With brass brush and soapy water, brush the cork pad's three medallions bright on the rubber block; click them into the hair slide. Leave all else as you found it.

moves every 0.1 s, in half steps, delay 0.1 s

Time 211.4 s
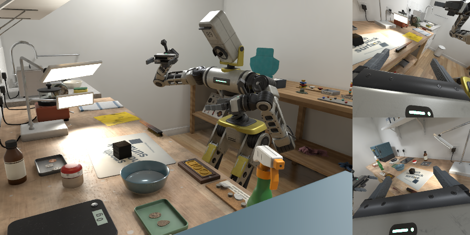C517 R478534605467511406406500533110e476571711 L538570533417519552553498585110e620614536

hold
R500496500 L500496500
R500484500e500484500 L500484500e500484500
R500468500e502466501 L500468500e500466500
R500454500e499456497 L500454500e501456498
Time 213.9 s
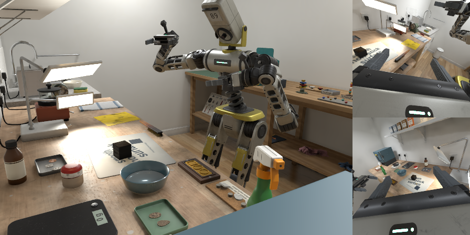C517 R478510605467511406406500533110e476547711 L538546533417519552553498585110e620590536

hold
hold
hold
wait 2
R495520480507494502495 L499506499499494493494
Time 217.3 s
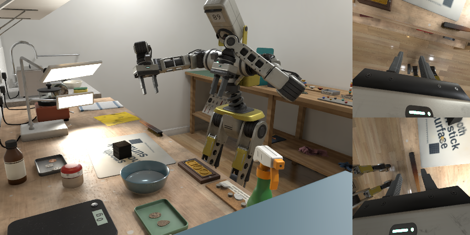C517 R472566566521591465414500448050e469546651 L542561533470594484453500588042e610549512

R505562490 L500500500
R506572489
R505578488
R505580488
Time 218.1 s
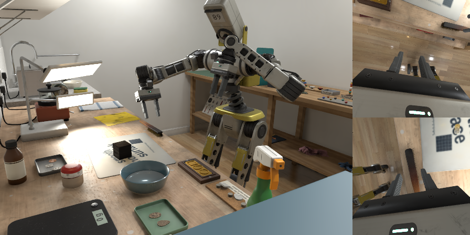C517 R474598561522591466415500448050e473560650 L542561533470594484453500588042e610549512

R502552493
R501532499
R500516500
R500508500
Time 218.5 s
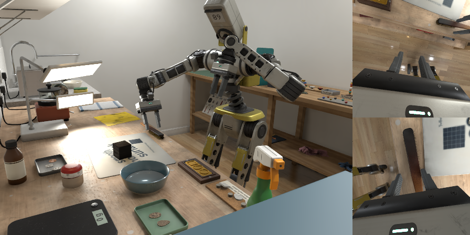C517 R475608560522591466415500448050e474564650 L542561533470594484453500588042e610549512

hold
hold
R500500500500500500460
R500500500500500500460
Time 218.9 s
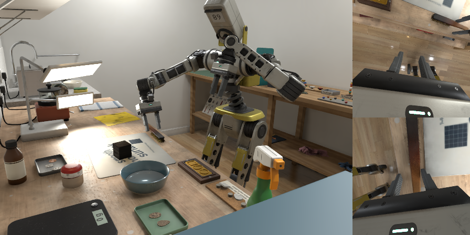C517 R475608560521591466415500448050e474564650 L542561533470594484453500588042e610549512

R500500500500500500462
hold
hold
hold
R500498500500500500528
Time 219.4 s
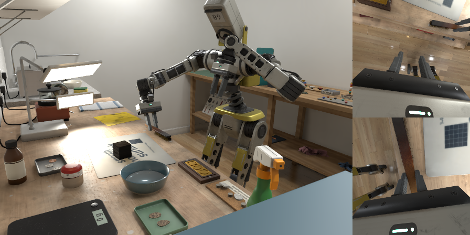C517 R475608560521592466415500448022e474564650 L542561533470594484453500588042e610549512

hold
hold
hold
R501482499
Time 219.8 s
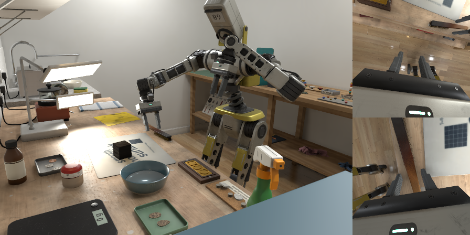C517 R475608560521592466415500448050e474564650 L542561533470594484453500588042e610549512

R503450495
R514434474
R533440447
R534460445500500500500
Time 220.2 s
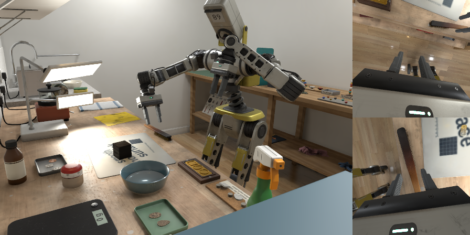C517 R478596554521591466415500448050e474558644 L542560533470594484453500588042e610549512

R517482471
hold
R499500501
hold
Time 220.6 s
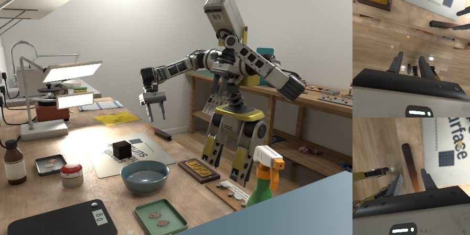C517 R480594551521591466415500448050e475557640 L542561533470594484453500588042e610549512

R504512496500498500500
R509532486500494500500
R514546480500492500500
R515548478500492500500
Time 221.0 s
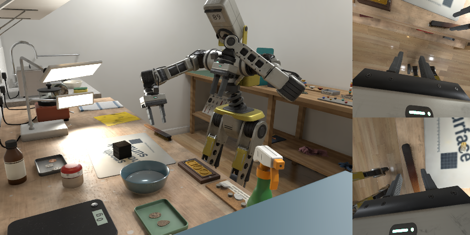C517 R482600548523591467417500445050e477559638 L542561533470594484453500588042e610549512

R512542484499494501500
R506534492
R501524499
R500514500
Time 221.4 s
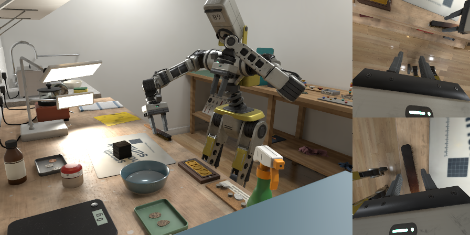C517 R484607546523591467418500442050e480562636 L542561533470594484453500588042e610549512

R500506500
R500502500
hold
R500500500500500500460
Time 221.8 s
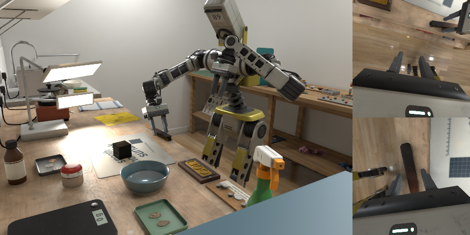C517 R484608546523591467418499442050e480562636 L542561533470594484453500588042e610549512

R500500500500500500460
R500500500500500500465
hold
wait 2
R500478500
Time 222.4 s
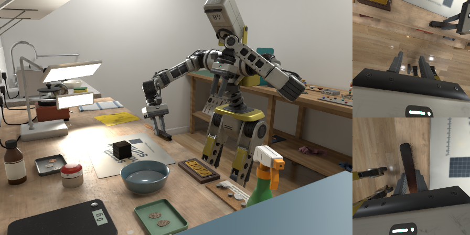C517 R484608546523591467418500442024e480562636 L542561533470594484453500588042e610549512

R500454500
R497426500499502499500
R497410500499506499500
R494400500497508500500
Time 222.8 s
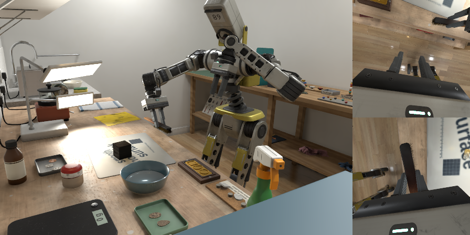C517 R483594546523591465417499444024e478556636 L542561533470594484453500588042e610549512

R494398500497508500500
R494396500496508498500
R494398500494508500500
R489412499493514501500
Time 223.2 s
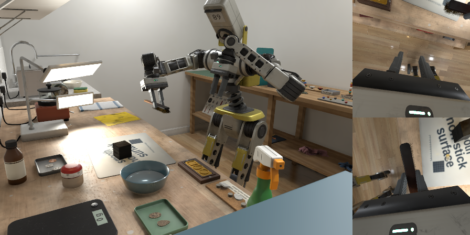C517 R482572546520590461414498450024e475545636 L542561533470594484453500588042e610549512

R484430501492520500500e493476507
R480452502489526499500e491494516
R476466503486530499500
R470472505486532499500
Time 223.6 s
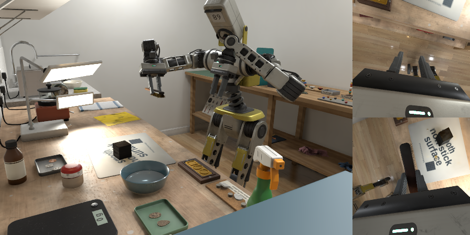C517 R478560546512586451406495467024e473543639 L542560533470594484453500588042e610549512

R467472508486532499500
R467470511486532499500
R467470514486532499500
R465468515486532499500
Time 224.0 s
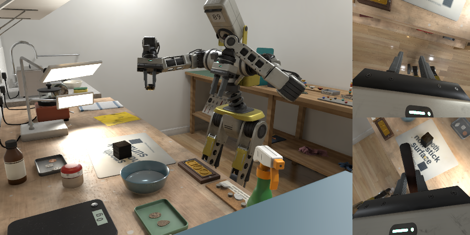C517 R471553549500580440401493491024e470543646 L542561533470594484453500588042e611549512

R464468516486532499500
R462468521486532499500
R460470525486532499500
R460470528486532499500
